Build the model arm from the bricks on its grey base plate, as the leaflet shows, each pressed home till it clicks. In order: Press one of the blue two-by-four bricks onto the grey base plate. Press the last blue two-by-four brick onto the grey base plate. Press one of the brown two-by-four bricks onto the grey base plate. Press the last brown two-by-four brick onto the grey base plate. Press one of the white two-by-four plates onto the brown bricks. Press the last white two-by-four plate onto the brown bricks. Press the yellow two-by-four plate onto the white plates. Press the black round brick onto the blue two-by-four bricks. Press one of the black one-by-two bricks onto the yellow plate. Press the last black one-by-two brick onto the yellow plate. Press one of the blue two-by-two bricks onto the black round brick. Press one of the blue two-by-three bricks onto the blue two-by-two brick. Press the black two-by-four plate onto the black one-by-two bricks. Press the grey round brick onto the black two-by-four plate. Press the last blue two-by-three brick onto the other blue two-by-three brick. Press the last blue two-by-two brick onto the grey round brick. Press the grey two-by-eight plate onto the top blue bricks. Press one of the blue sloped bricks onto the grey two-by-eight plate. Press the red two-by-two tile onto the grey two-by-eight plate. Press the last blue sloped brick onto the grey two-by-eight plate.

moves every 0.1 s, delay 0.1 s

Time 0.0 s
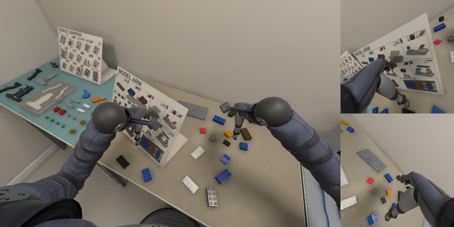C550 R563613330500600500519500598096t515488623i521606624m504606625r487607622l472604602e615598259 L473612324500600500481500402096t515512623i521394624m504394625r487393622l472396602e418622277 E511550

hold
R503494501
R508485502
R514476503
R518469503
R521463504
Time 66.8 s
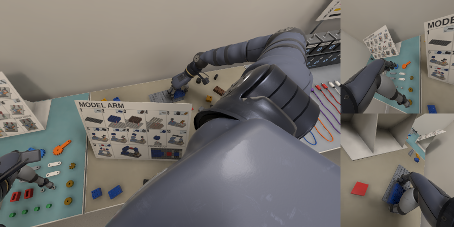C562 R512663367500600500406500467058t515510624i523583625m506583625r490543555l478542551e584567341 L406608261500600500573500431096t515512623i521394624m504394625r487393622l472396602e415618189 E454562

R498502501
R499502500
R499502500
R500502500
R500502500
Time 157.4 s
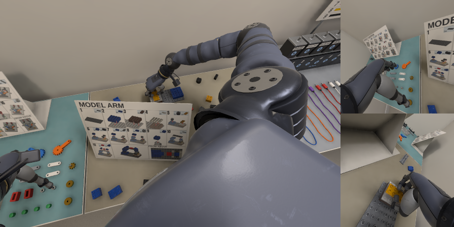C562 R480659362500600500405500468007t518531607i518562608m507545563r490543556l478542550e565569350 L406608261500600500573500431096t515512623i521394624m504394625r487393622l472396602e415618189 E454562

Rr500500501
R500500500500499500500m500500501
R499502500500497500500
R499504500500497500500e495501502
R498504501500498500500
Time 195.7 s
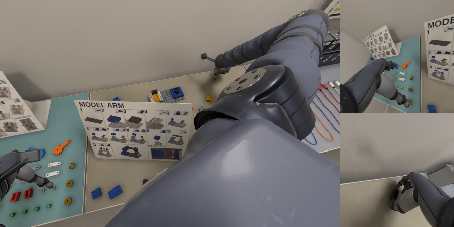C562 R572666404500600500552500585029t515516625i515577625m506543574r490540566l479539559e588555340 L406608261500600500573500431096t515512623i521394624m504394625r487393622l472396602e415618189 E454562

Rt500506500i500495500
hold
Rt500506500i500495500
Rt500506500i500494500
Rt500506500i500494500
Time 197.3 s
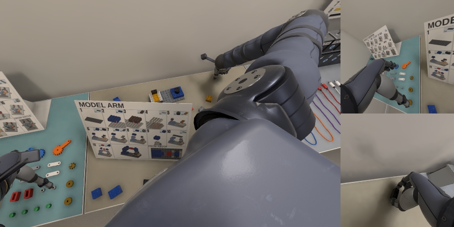C562 R572666404500600500552500585013t515527624i515568625m506543568r490540560l479540554e587556340 L406608261500600500573500431096t515512623i521394624m504394625r487393622l472396602e415618189 E454562

R500488500m500500497r500501498l500501498
R499477499500499500500
R494472496500495500500
R487473491500490500500m500501498r499501499l500501499
R481478486500486500500
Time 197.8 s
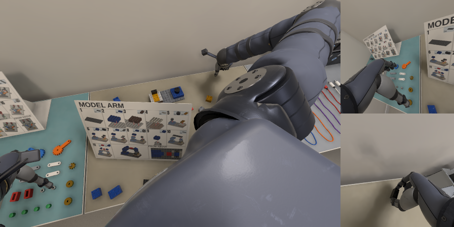C562 R570656403500600500548500588013t515527624i515568625m506543564r490541557l479541552e590550338 L406608261500600500573500431096t515512623i521394624m504394625r487393622l472396602e415618189 E454562

R477484484500484500500e510487491
R475489483500482500500m500501500r500501499
R475490483500482501500
R475490483500482500500
R474490483500482500500
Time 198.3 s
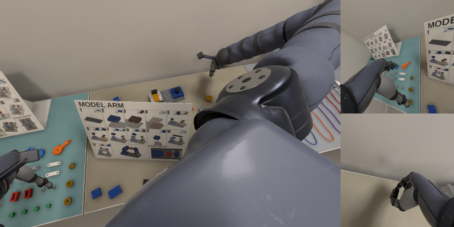C562 R558648394500600500518500598014t515527624i515568625m506545563r490542556l478541551e595542333 L406608261500600500573500431096t515512623i521394624m504394625r487393622l472396602e415617189 E454562

R472490484499482500500
R471491485499482500500
R470491486500482501500
R469490487500482501500
R467491487500482500500
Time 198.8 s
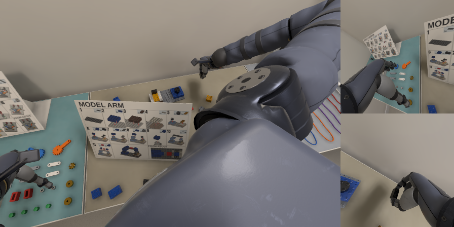C562 R542643386500600500483500599014t515527624i515568625m506545563r490542556l478541551e596539332 L406608261500600500573500431096t515512623i521394624m504394625r487393622l472396602e415617189 E454562

R465491488500482500500
R463491489500482500500
R461491491500482500500
R458492492499482501500
R456492493499482501500
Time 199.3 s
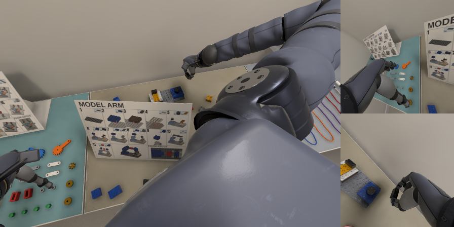C562 R521638380501600500451500587014t515527624i515568625m506545563r490542556l478541551e594541334 L406608261500600500573500431096t515512623i521394624m504394625r487393622l472396602e415617189 E454562

R456493494500482500500
R458494495500482500500
R463496494500481500500
R467498493500481501500
R472500492500482501500
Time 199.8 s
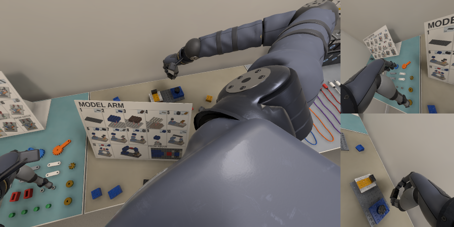C562 R499635376500600500424501565014t515527624i515568625m506545563r490542556l478541551e588551340 L406608261500600500573500431096t515512623i521394624m504394625r487393622l472396602e415617189 E454562

R476501491501482500500
R480503490501482500500
R483505489500482500500e491506506
R487507488500482500500e490505506
R489507488500482501500
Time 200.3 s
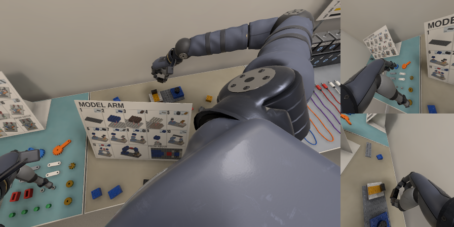C562 R487637371500600500406500535014t515527624i515568625m506545563r490542556l478541551e582558344 L406608261500600500573500431096t515512623i521394624m504394625r487393622l472396602e415618189 E454562

R492509487500482500500
R494510487500482500500
R496511486500482500500
R498511485500481500500
R498512485500481500500
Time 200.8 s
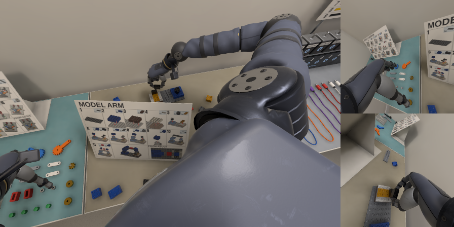C562 R484642363500600500400500501014t515527624i515568625m506545563r490542556l478541551e578561346 L406608261500600500573500431096t515512623i521394624m504394625r487393622l472396602e415617189 E454562

R498513486500482500500
R499513487500484500500
R499514489500486500500
R499517493500491500500
R500517496500495500500
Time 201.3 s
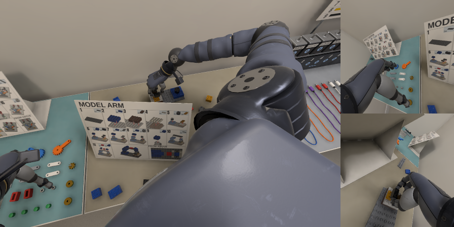C562 R483649357500600500404500472014t515527624i515568625m506545563r490542556l478541551e574566347 L406608261500600500573500431096t515512623i521394624m504394625r487393622l472396602e415617189 E454562

R500511498
hold
R500500500
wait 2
R500502501
R499503501
